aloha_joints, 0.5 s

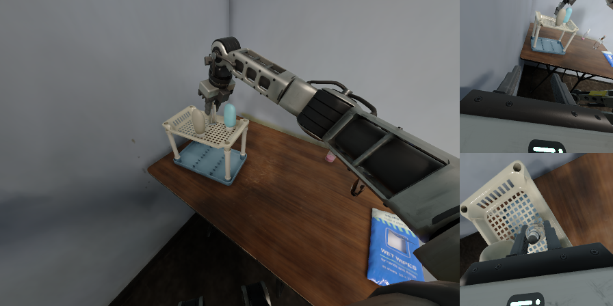R joints 83 9 -63 51 -114 82 5, 648 -49 231, 33 22 -92, 53 -85 -1, 29. L joints 44 120 -75 103 7 60 68, 324 447 262, 62 -69 -38, -74 -67 0, 60. Torso joints 378. Base. Head -11 43. Camera 121 -16 506, 71 -14 -69, -19 -98 0
[0.765, 2.094, -1.317, 1.794, 0.129, 1.039, 1.180, 0.54, 1.448, 0.150, -1.093, 0.884, -1.995, 1.434, 0.087, 0.26, 0.378, 0.000, 0.000, 0.000, -0.191, 0.759]

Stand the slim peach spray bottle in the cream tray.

[0.765, 2.094, -1.316, 1.794, 0.129, 1.039, 1.180, 0.54, 1.445, 0.152, -1.094, 0.889, -1.997, 1.432, 0.089, 0.40, 0.378, 0.000, 0.000, 0.000, -0.189, 0.759]
